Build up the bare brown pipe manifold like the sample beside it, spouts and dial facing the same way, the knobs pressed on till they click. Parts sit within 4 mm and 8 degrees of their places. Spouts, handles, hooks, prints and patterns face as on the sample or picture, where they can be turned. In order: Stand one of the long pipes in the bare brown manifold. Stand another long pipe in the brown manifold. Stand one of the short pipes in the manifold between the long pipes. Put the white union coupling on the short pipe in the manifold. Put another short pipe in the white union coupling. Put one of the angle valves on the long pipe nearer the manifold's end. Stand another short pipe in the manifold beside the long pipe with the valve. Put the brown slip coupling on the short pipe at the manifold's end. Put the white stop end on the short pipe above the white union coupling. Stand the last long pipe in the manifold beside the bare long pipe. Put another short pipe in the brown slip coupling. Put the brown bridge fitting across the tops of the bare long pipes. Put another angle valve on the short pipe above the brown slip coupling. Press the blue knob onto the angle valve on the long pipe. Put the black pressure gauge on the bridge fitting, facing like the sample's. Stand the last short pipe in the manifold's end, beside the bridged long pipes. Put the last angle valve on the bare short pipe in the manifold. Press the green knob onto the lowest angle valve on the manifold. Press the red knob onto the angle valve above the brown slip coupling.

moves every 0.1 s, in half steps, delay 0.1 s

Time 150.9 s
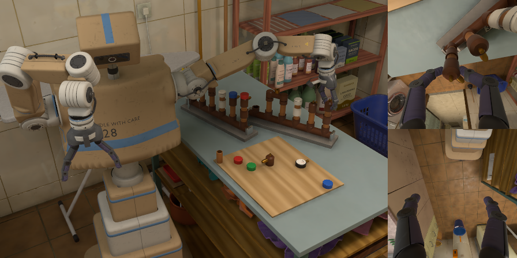C532 R423675486500600500594500535126t500426646i500574647e378611517 L629710630520598504469502595025t500519644i500477645e558642621

hold
L498514502
L498520502
L496522501
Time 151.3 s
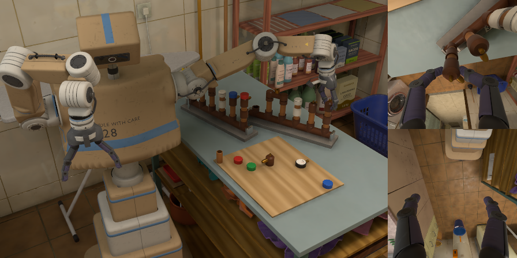C532 R423675486500600500594500535126t500426646i500574647e378611517 L629711630520598504469502595025t500519644i500477645e559642621

L496520501
L496518501
hold
hold
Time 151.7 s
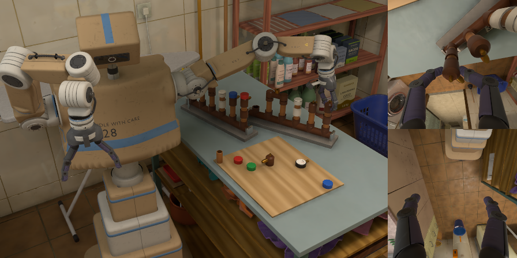C532 R423675486500600500594500535126t500426646i500574647e378611517 L629712630520598504469502595025t500519644i500477645e559643621

hold
L498498502
L498496500
hold
